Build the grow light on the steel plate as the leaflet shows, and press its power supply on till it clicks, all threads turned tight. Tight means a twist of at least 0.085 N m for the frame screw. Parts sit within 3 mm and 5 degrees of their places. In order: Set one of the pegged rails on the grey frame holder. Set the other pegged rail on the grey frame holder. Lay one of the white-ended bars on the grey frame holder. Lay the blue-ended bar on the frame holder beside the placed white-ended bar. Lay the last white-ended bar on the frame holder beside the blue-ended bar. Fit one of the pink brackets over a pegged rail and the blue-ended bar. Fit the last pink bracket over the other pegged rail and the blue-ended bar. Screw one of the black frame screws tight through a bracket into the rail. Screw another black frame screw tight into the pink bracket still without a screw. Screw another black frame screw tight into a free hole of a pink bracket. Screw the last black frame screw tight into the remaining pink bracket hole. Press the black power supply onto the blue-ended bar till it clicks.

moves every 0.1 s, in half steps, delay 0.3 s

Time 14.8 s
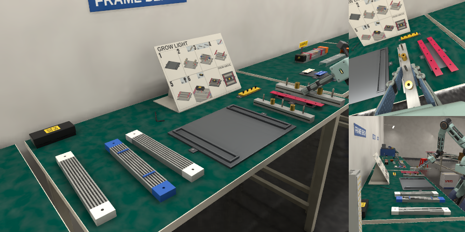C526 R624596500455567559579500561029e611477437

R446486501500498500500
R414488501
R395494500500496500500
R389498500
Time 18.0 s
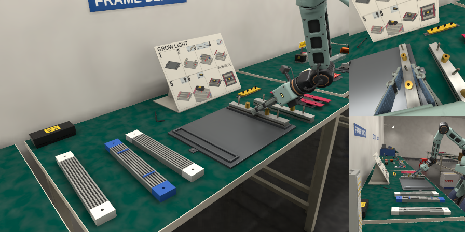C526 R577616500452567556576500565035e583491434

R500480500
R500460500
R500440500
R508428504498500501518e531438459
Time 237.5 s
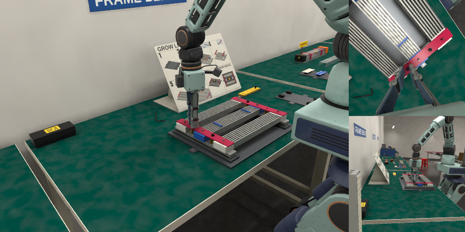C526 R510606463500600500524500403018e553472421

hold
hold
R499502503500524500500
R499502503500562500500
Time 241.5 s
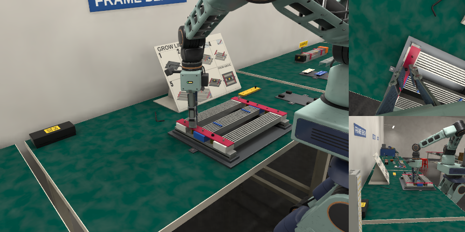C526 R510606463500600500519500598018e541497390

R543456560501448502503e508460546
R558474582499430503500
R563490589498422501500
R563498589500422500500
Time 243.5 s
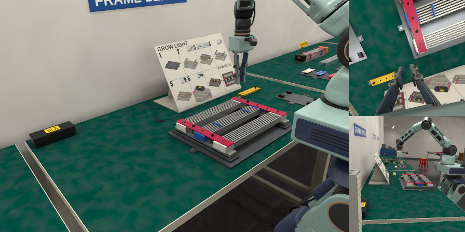C526 R570596547501600499429500430021e566484474

R565506590503422501500
R558522580503430501500
R546548565503444501500
R531560543503462501500
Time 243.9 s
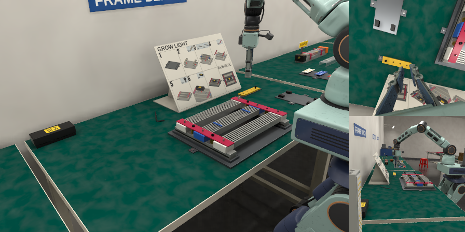C526 R584596567501600499480499402021e579492490

R516556522503480501500
R504536507
R498516501502498499500
hold
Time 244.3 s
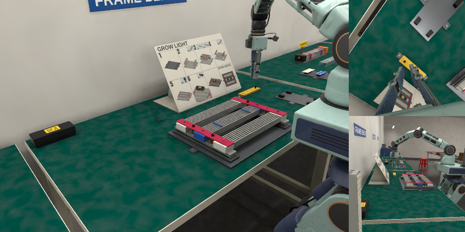C526 R593606580500600499518499402021e587504500

hold
hold
R503506501
R506512500
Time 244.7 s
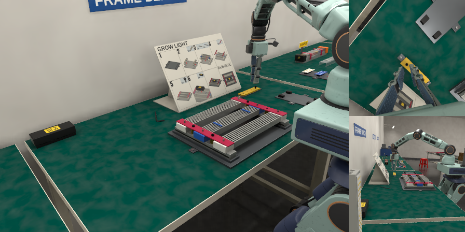C526 R593610580500600500519500402021e587504500

R511518501501502502500
R511520501503502501500e499508503
R506520500
R499516498
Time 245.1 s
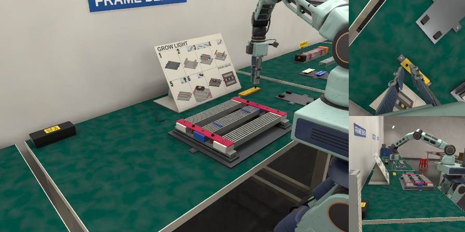C526 R593611580500600500519500402021e588505501

R500512500
R502510499
hold
hold
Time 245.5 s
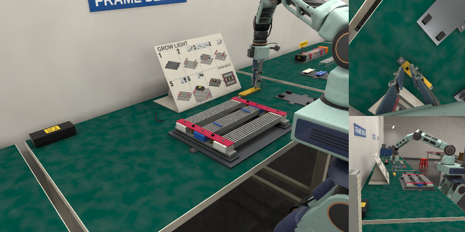C526 R595615580500600501519501402021e587507501

R498500501500500500479
hold
hold
hold
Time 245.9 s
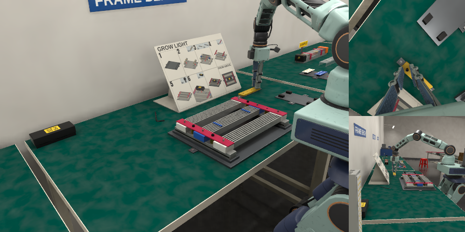C526 R595616580500600501519501402021e587507501

hold
hold
hold
hold
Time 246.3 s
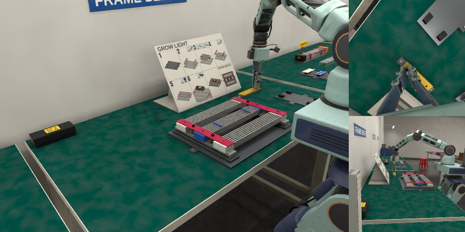C526 R595616580500600501519501402008e587508501

R500492500
R500480500
R499456498
R500432494500498500500
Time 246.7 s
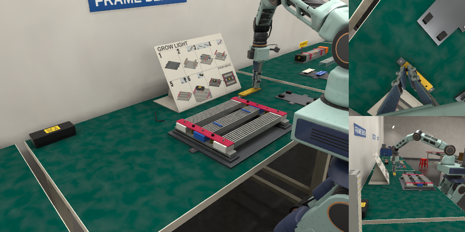C526 R595616580500600501519501402008e587507501

R496414476500490500500
R493416452498480501500
R486438425497470499500e485416440
R484466404497462499500e483420434
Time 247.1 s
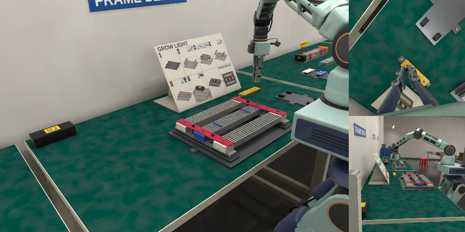C526 R595605579500600501520501402008e588498497

R481488395499458498500
R482496392500456500500
R482500392498456501500
R481500390497458499500
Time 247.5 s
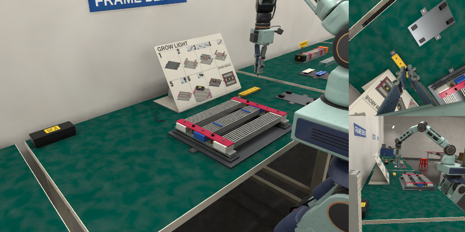C526 R591593559500600501547501411008e585479482

R481500390497458499500
R482498392497456499500
R484500394498456501500
R484500392498458501500
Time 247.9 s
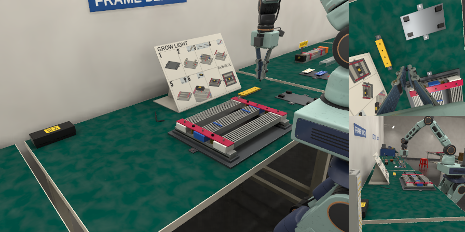C526 R588593535500600501573501431008e588466467

R483500394497458499500e516468438
R483504396497458499500e513474443
R484520406498462501500
R490534423498470501500
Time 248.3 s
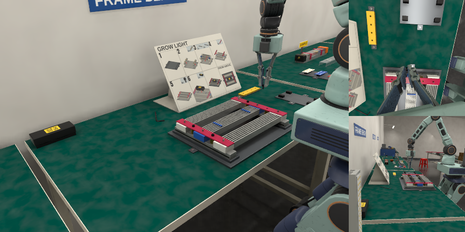C526 R584593514500600501589501455008e593458453

R493536454498482501500
R495530478498492501500
R500516494
R499506498500498500500
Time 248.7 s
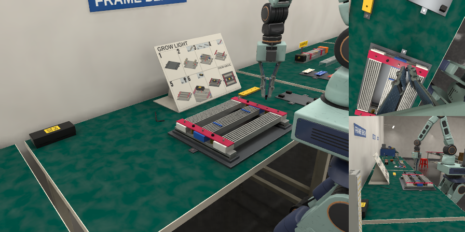C526 R581599495500600501598500481008e594456448

hold
hold
R503502501
R505504503
